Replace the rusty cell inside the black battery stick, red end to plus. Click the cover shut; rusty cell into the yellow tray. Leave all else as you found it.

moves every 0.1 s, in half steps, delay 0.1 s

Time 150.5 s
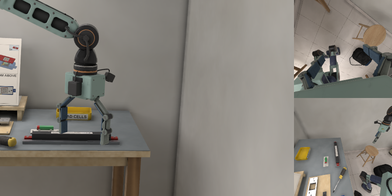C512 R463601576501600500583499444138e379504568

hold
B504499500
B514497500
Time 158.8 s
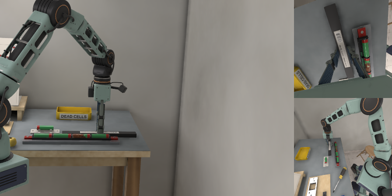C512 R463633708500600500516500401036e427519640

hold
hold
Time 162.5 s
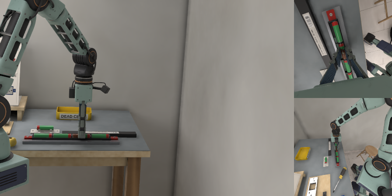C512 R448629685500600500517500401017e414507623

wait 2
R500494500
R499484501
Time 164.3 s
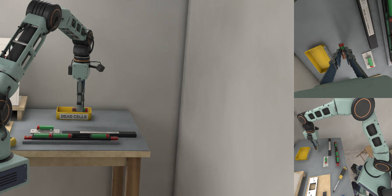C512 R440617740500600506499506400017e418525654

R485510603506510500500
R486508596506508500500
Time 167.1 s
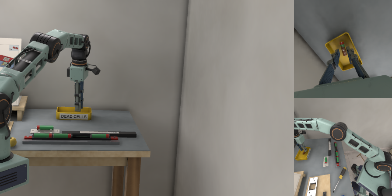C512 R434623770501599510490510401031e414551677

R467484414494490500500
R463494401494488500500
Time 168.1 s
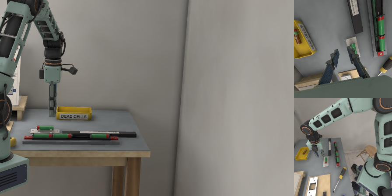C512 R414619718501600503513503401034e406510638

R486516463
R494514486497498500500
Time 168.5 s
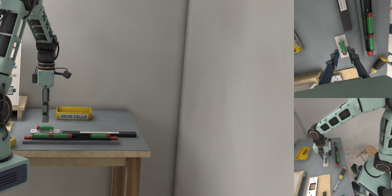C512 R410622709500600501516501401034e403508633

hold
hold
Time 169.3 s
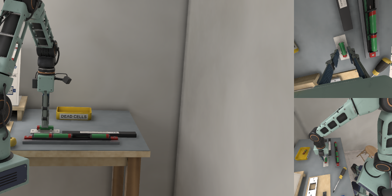C512 R410628709500600500516500401034e405509636

hold
hold
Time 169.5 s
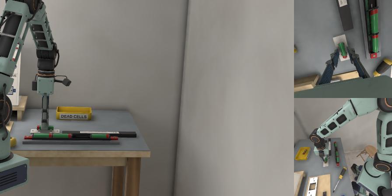C512 R410629709500600500516500401034e406510637

R500500500500500500466
hold
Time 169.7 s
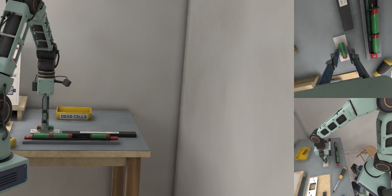C512 R410630709500600500516500401034e406510637

hold
hold
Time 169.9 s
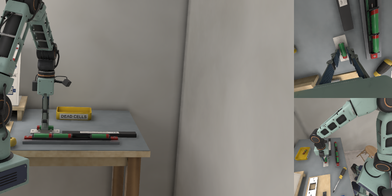C512 R410630709500600500516500401024e406510637

hold
hold
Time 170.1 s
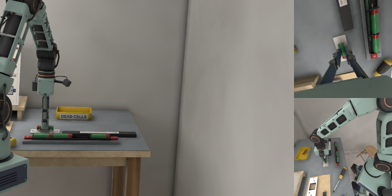C512 R410630709500600500516500401017e406510637

hold
hold
R500492500
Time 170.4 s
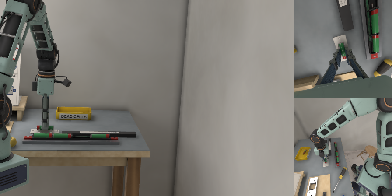C512 R410630709500600500516500401017e406510637

R500478500
R501460499500496500500
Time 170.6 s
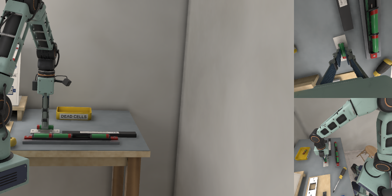C512 R410629709500600500516500401017e406510637

R506450497500486500500
R516460490500462500500
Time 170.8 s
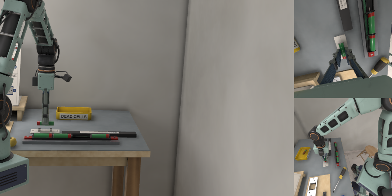C512 R410625709500600500517500401017e405509635

R528478483500436500500
R537490477500416500500
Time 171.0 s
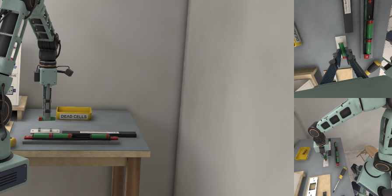C512 R412620707500600500536500407017e405507632

R538494476500408500500
R538498476500406500500
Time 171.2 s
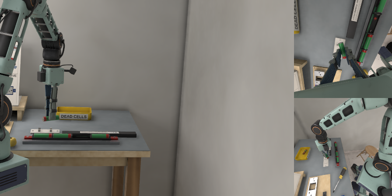C512 R416619705500600500558500419017e406507629

R540500474499406501500
R541498473499404501500
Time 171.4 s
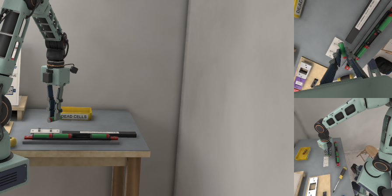C512 R421619702500600500588500452017e408506627

R540498474500404500500
R541498476500404500500
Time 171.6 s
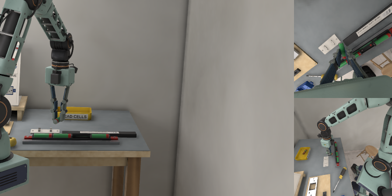C512 R424618700499600500597501477017e409506625

R541500476500404500500
R541500476500404500500e521500479
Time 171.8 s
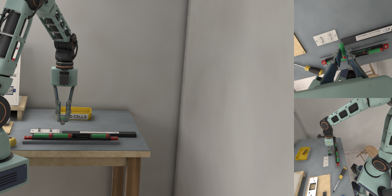C512 R430618696500600500597500523017e411506623

R540502474500404500500e523502477
R540502474500404500500e521502479
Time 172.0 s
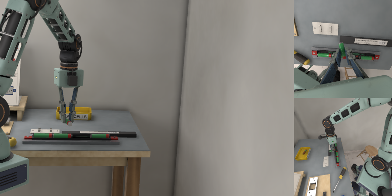C512 R435618694500600500583500556017e413506621

R540502474500404500500
R541502476500404500500
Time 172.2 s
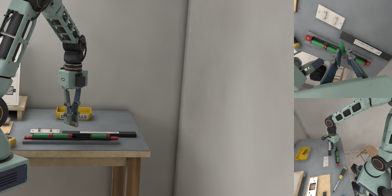C512 R439619691500600500557500582017e416506618

R538504476501408501500
R534506480500420500500
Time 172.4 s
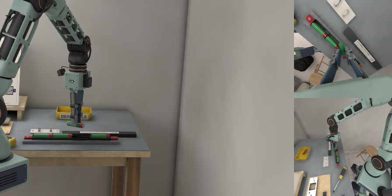C512 R443619688500600499524501597017e418506616

R527510484501436499500
R516514490500462500500
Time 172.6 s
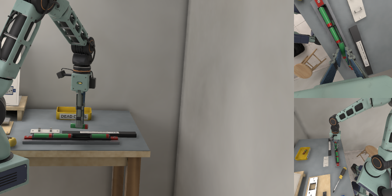C512 R447620686500600500495500600017e421507614

R504514496500486500500
hold
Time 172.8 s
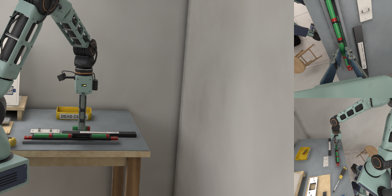C512 R448622685500600500484500599017e423508614

R500502500
R500500500500500500500
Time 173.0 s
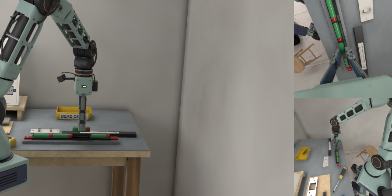C512 R448622685500600500484500599017e423508614

R500500500
hold
R500502500
R501508499
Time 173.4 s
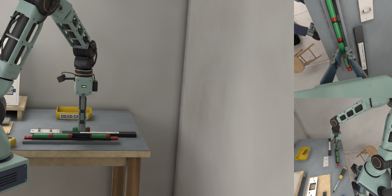C512 R448622685500600500484500599017e423508614

R501514499
R500518500
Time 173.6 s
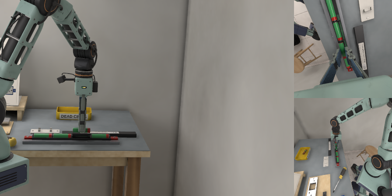C512 R448623685500600500484500599017e423508614

R500520500
R500520500
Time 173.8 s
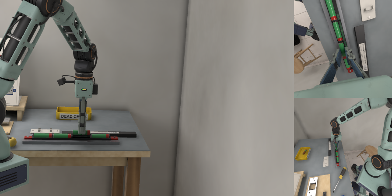C512 R448626685500600500484500599017e425509615

R500516500
R500510500
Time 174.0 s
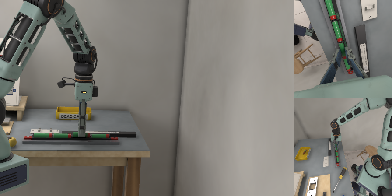C512 R449627685500600500484500599017e426509615

R500504500
hold
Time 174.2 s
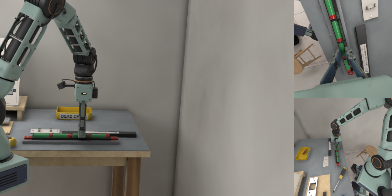C512 R449629685500600500484500599017e426510616

hold
R500500500500500500511
hold
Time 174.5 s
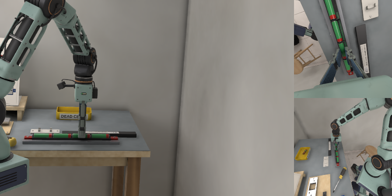C512 R449629685500600500484500599017e426510616

hold
hold
